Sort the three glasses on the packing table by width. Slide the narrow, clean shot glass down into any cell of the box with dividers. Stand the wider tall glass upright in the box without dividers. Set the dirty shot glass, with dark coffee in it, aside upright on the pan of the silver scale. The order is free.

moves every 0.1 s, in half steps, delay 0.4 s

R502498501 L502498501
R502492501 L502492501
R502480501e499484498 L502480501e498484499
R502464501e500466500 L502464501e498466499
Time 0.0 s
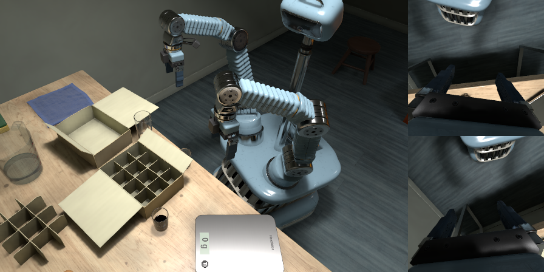C546 R477697517500600500542500409094e537673558 L520697425500600500543500410094e590675437

R501448502e499452498 L502448501e498452499
R502438501e496452493 L502438501e491452502
R500442500e496454493 L499442502e494454500
R500448500e499454496 L499446502e496454501
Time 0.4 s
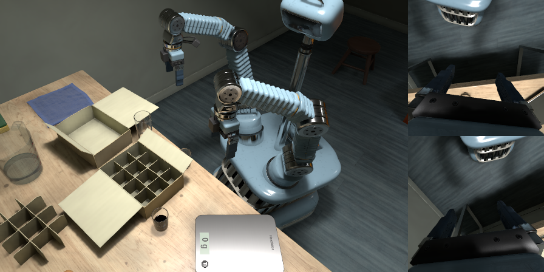C546 R477695517500600500542500409094e537673557 L520695425500600500543500409094e590675437

R502452501e501454498 L502452501e498454499
R502452501e500454500 L502452501e500454500
R501452502e500454500 L502452501e500454500
R501454502e501452502 L502454501e502452501
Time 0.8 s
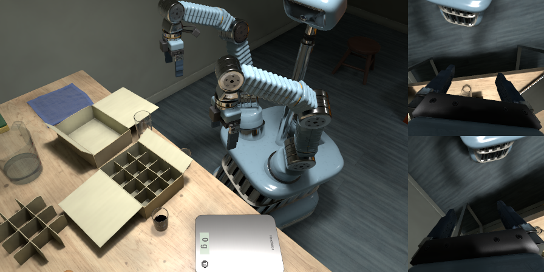C546 R477684517500600500542500409094e536663556 L520684425500600500542500409094e589666437

R502466501e504454507 L502466501e507454498
R502482501e502472507 L502482501e507472498
hold
hold
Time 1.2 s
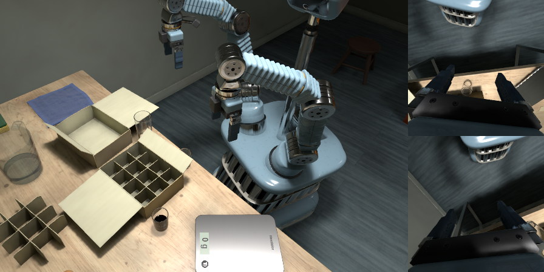C546 R477675517500600500542500409094e536654556 L520675425500600500543500410094e589657437

hold
hold
R499496483497482503500 L498498501497512503500
R494496463491460508500 L492502500495526505500
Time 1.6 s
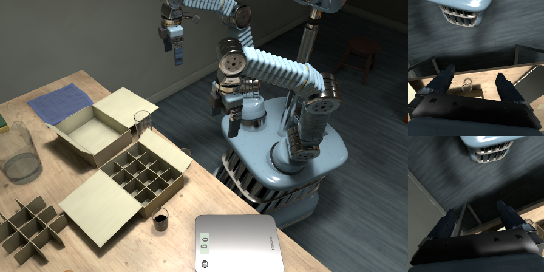C546 R477672517500600500542500409094e537648558 L520673425500600500543500410094e590651437

R489496438485430516500 L487504496488546507500
R484496427483408522500 L483506495483560508500
R483496420483394529500 L480506496479574508500
R485496421486388535494 L478508496475582507491
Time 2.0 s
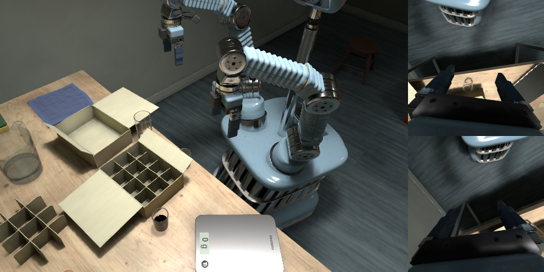C546 R477672515499600499549499413094e537648557 L520673425499600499538499408094e590651437

R485496427488390542500 L481508494471584506500
R487494430491390547495 L481506494470586504484
R484494431495392553500 L481504494467586499500
R486492434499392556495 L481504494464584496491
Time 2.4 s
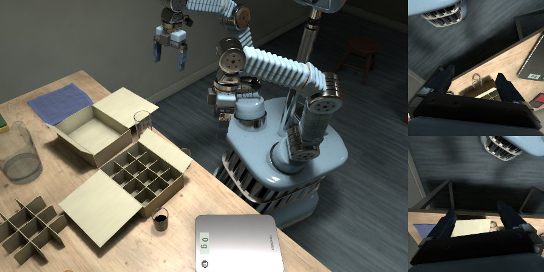C546 R473672499488598482594506466088e536649556 L515675424491599488490487401093e593650437

R485492435503396561500 L483504495460582493500
R487492436506400566497 L483504495459580492495
R488492434509404571500 L483504495457580490500
R487492436510408574500 L483504495456578487500
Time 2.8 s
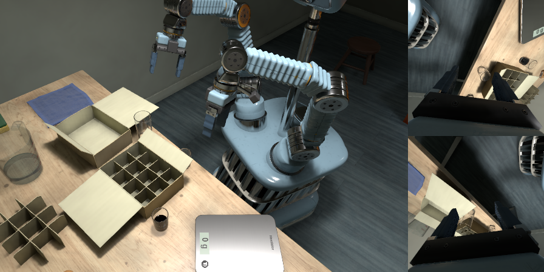C546 R470672487477591467591533527078e536648558 L512677423481595477444470422070e597650438

R486490434513410579500 L483504495455576483500
R486490432518414582500 L480504496452574480500
R485490427521418587500 L480504496448572477500
R486492425522424590500 L480504496448570477500
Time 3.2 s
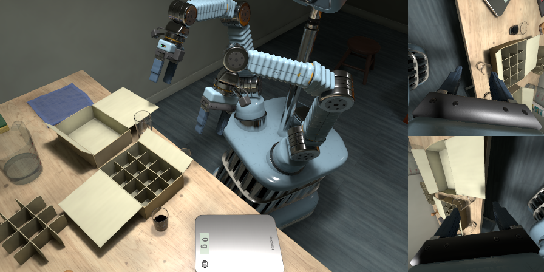C546 R467671474466581452534558574075e537648561 L508678422471589464413460473063e601649438

R486492425523432588500e496500478 L480504496452562478500
R487492428521442581500 L482504497458550480500
R490492441515460563500 L486504498467536484500
R493494460509476540500 L490502499478524490500
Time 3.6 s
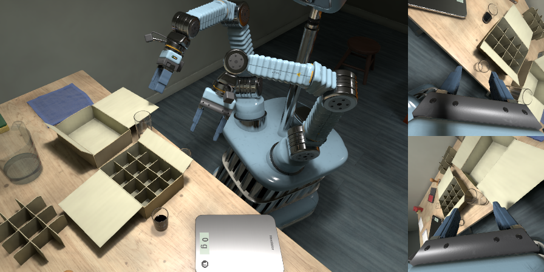C546 R464670461457566439458545578075e536649560 L504680421462580453408474530063e604649439

R497494480505488520500 L496498501489512495500
R500494494
R502496501
L502498501
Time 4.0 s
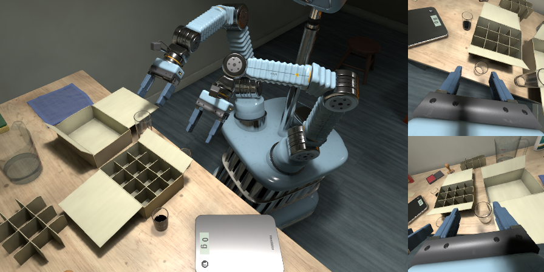C546 R462669448451552430420506560075e535649556 L500681420456572446421497561063e605649439

hold
hold
hold
R501494502 L503494503
hold
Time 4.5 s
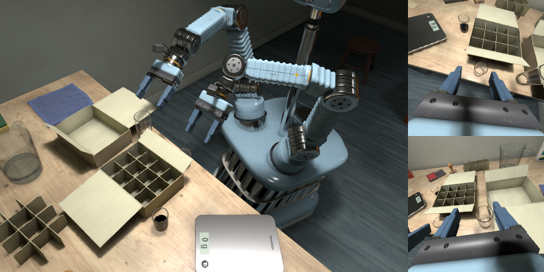C546 R462669446451550429418500557075e534649554 L500681420455571446423500564063e605649439

hold
L502496501
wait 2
R492514500 L487510496
R482532499499500502500 L470524489
R470554496 L454544480498502499500
R469562493500500500497 L450552477498502499497
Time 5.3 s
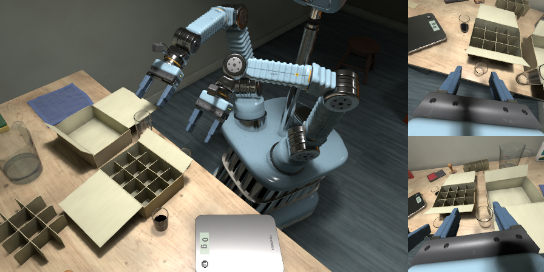C546 R462669446451550429418500557075e534649554 L500681420455571446423500564063e605649439

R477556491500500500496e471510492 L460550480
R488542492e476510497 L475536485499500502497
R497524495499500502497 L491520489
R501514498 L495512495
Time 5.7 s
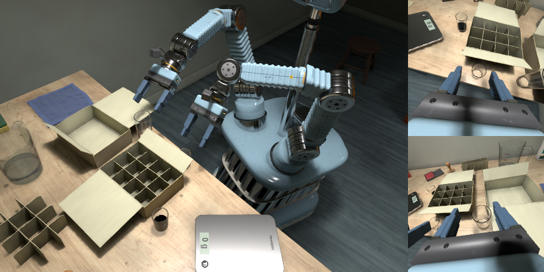C546 R458676445450550429418500557075e531650553 L494687417455571446423501564061e599649438

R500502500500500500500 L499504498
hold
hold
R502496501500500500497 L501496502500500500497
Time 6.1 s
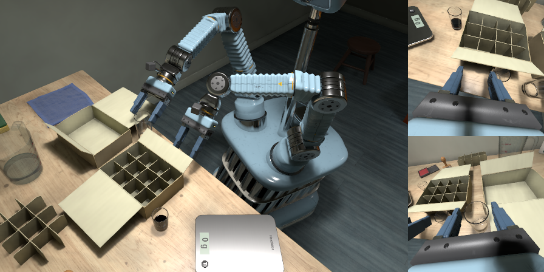C546 R455684444450550429418500557068e528651553 L489694414455570446423500564057e596650437

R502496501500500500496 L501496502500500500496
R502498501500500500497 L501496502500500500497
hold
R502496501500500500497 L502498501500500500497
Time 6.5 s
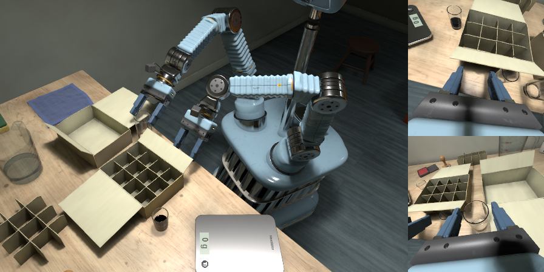C546 R455685444450550429418500557065e528652553 L489695414454570445423500564057e595650437

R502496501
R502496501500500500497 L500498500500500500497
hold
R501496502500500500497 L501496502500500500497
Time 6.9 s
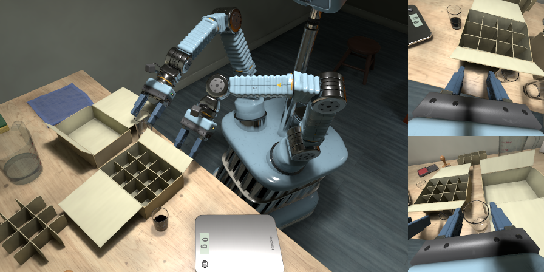C546 R455685444450550429418500557059e528652552 L489694414455570446423500564048e595650437

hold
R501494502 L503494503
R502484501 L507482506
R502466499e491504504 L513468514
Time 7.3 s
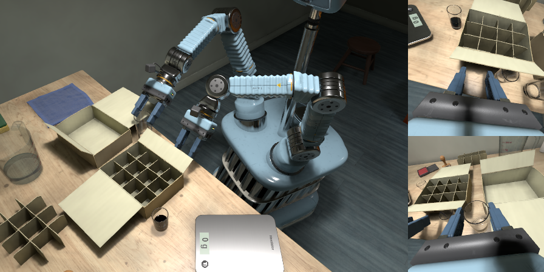C546 R455685444450550429418500557055e528652552 L489695414455571446423500564042e595650437

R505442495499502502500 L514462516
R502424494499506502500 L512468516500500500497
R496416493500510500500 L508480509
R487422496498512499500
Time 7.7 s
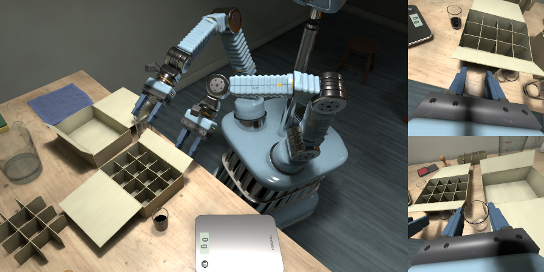C546 R455683444450550429418500557055e527652553 L489693414455571446423500564042e596650438

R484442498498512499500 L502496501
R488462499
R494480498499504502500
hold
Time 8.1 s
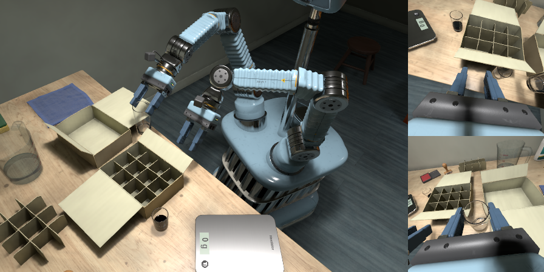C546 R455672443448550431420500560055e527652551 L491688417455571446423500564039e597650438

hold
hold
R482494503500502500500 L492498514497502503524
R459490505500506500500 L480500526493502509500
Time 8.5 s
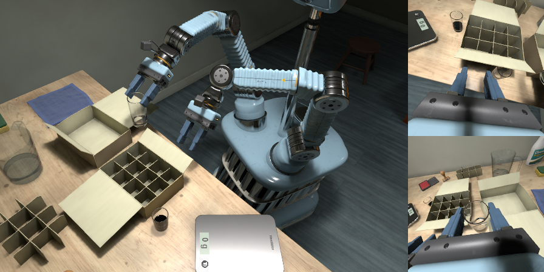C546 R452664442444550434424500564055e526653547 L491688417455571446423500564039e597650438

R427490506500512500500 L463502541486504513500
R406490508500516500500 L455500549480504517500
R395500510498520499500 L451500555477506521500
R395514511498522501500 L456500552480506519500
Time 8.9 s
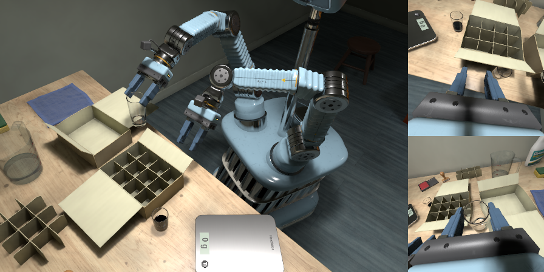C546 R451663442444550434424500565055e526653546 L491688417454570445424500565048e597650438

R410534510499522502500 L468500541485504515500
R427550508499520502500 L478498527491502508500
R451566505499514502500 L490498514
R470574504500510500500
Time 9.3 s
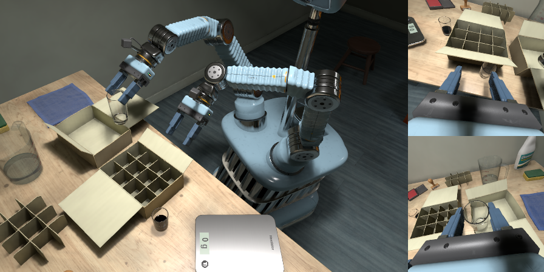C546 R432663443437550441432500573055e516660535 L482689427444556439426500567063e590650440

R486566504500506500500
R497548503
R501526502
R502514501
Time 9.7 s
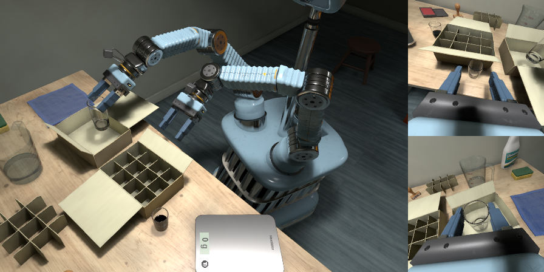C546 R418674444430550449441500581055e513663532 L477689432441550437427500568063e587650442

hold
hold
hold
hold
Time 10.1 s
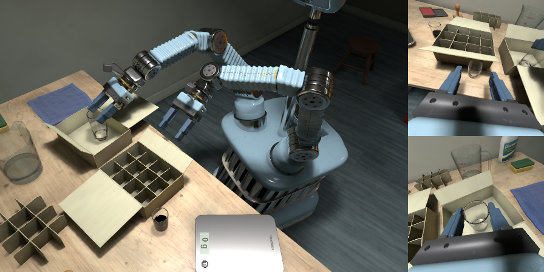C546 R417684445429550450442500582055e513663532 L478689432441550437427500568063e587650441

R502498501500500500519
hold
hold
hold
R503492503 L500498500
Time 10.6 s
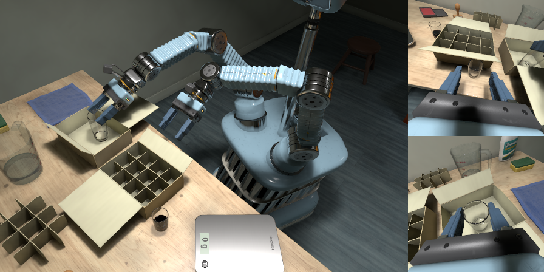C546 R417684445429550450442500582055e513663532 L478689432441550437427500568063e587650441

R503478503 L495502495
R506458508500502500505 L489508487498500501500
R512442522500504500500 L481516478498498501500
R521432543500506500514 L477518473
R530440571500510500500 L475516472500498500500
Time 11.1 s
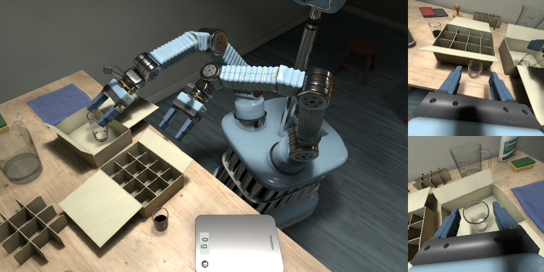C546 R417684445429550450442500582074e513663532 L477689432441550437427500568063e587650441

R538458592500514500500 L476510474500498500497
R541480603500516500500 L481508480500500500496
R540492599500514500500 L488504484500500500497
R530500575500510500500 L493502490
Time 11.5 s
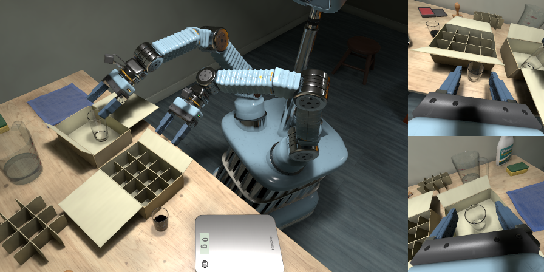C546 R419675449428550452444500583093e515661534 L474692428442550436426500567063e584651441

R521502550501506498500 L495500495
R510502522 L497498497
hold
L502496501
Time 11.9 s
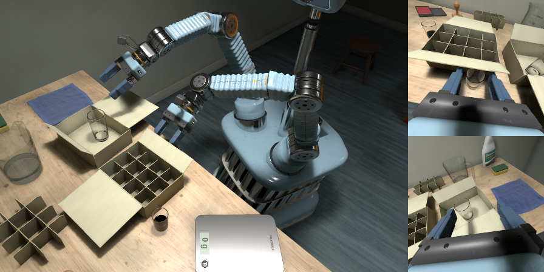C546 R426670467424549458452500588093e525653549 L470695423442550435426500567057e580652440

L502496501500500500497
L502496501500500500496
L502496501500500500497
hold
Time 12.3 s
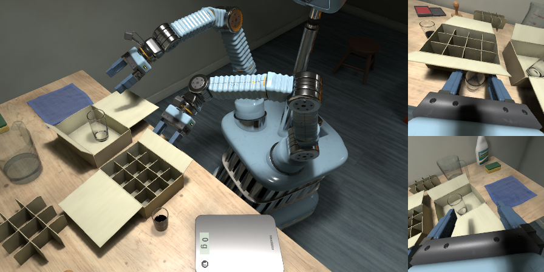C546 R429670473423550460454500589093e528651554 L469695422442550436426500567057e579652440

L502498501499500502497
L502498501
L502498501500500500497
L502496501
